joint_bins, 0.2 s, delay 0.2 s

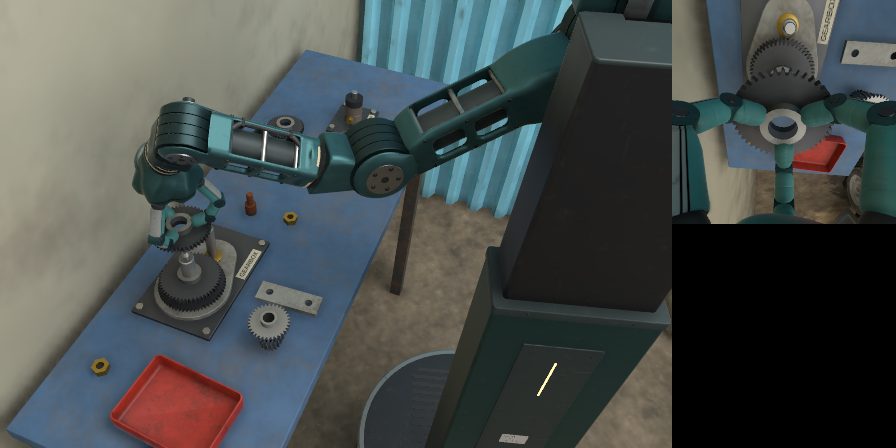R joints -108 56 60 -33 -91 -131, -47 582 169, 0 -1 -100, -63 -78 0, 34, tips 0 -26 136, 22 13 135, -21 12 135. Torso joints 684. Base. Camera -676 301 897, 68 4 -74, 9 -100 3

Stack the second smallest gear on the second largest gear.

128 125 117 127 140 136 33 128 128 128 128 128 128 128 128 128 128 128 128 128
